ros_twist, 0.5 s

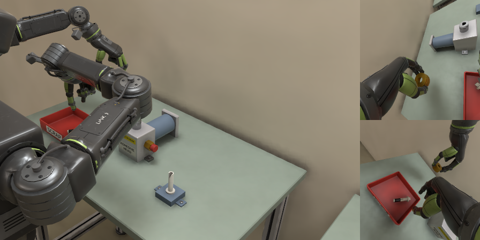R 428 220 135, 0 0 -100, 93 36 0, 25, tips 15 19 124, 15 74 125, 7 43 75, -10 40 66, -21 39 60. L 600 258 169, 1 2 -100, -63 78 1, 36, tips 16 -20 124, 25 -70 126, 6 -72 125, -10 -43 56, -22 -42 51. Base. Camera -224 -738 755, 66 54 -51, 65 -76 5

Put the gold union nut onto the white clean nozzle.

right_twist: {linear: {x: 0.000, y: 0.000, z: 0.000}, angular: {x: 0.00, y: 0.00, z: 0.00}}
right_gripper: {position: 0.096}
right_thumb: {thumb_x: 0.000, thumb_y: -0.059, thumb_z: -0.002}
right_index: {index_x: 0.016, index_y: 0.057, index_z: -0.003}
right_middle: {middle_x: 0.001, middle_y: 0.119, middle_z: 0.098}
right_ring: {ring_x: 0.000, ring_y: 0.000, ring_z: 0.000}
right_little: {little_x: 0.000, little_y: 0.000, little_z: 0.000}
left_twist: {linear: {x: 0.000, y: 0.000, z: 0.000}, angular: {x: 0.00, y: 0.00, z: 0.00}}
left_gripper: {position: 0.022}
left_thumb: {thumb_x: 0.000, thumb_y: 0.000, thumb_z: 0.000}
left_index: {index_x: 0.000, index_y: 0.000, index_z: 0.000}
left_middle: {middle_x: 0.000, middle_y: 0.000, middle_z: 0.000}
left_ring: {ring_x: 0.000, ring_y: 0.000, ring_z: 0.000}
left_little: {little_x: 0.000, little_y: 0.000, little_z: 0.000}
cmd_vel: {linear: {x: 0.000, y: 0.000}, angular: {z: 0.000}}
